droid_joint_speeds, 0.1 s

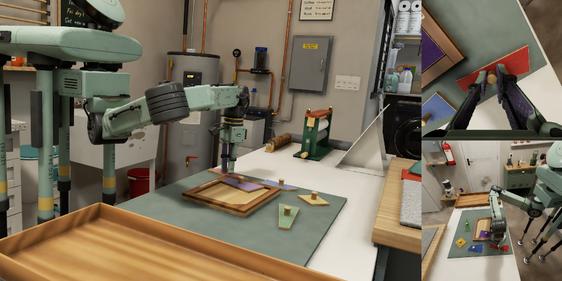R joints 29 108 -80 119 111 -91 40, 564 224 41, -1 0 -100, -78 63 0, 15. Torso joints 599. Base. Camera 1036 -868 360, -44 88 -19, 88 46 7

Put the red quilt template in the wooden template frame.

[0.02, 0.15, 0.05, -0.05, 0.15, 0.02, -0.05, 1.00, 0.000, 0.000, 0.000, 0.00]
